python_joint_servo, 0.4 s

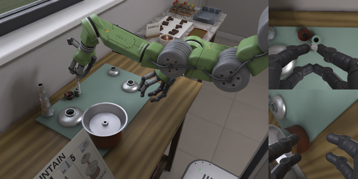R joints -49 -23 64 67 155 82 -22, 432 201 140, 42 46 -78, -52 -58 -63, 42, tips 18 -29 146, 18 29 146, -18 29 147, -18 -29 146. L joints 8 27 46 30 32 -97 114, 724 281 167, 37 1 -93, 5 -100 0, 8, tips 18 11 146, 18 -13 146, -18 -6 145, -18 6 145. Torso joints 808. Base. Camera 106 842 765, 40 -65 -64, -83 -55 5
right.servo_j([-0.857, -0.407, 1.119, 1.174, 2.714, 1.429, -0.389])
right.gripper.move(0.042)
right.move_thumb(0.018, -0.029, 0.146)
right.move_index(0.018, 0.029, 0.146)
right.move_middle(-0.018, 0.029, 0.147)
right.move_ring(-0.018, -0.029, 0.146)
left.servo_j([0.141, 0.475, 0.798, 0.521, 0.554, -1.698, 1.996])
left.gripper.move(0.008)
left.move_thumb(0.018, 0.011, 0.146)
left.move_index(0.018, -0.013, 0.146)
left.move_middle(-0.018, -0.006, 0.145)
left.move_ring(-0.018, 0.006, 0.145)
torso.move(0.808)
base.move(0.000, 0.000, 0.000)

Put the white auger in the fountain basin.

right.move_index(0.018, 0.028, 0.147)
left.servo_j([0.142, 0.498, 0.873, 0.498, 0.599, -1.800, 2.044])
left.gripper.move(0.000)
left.move_thumb(0.018, -0.001, 0.141)
left.move_index(0.018, 0.005, 0.138)
left.move_middle(-0.018, 0.009, 0.137)
left.move_ring(-0.018, -0.009, 0.137)
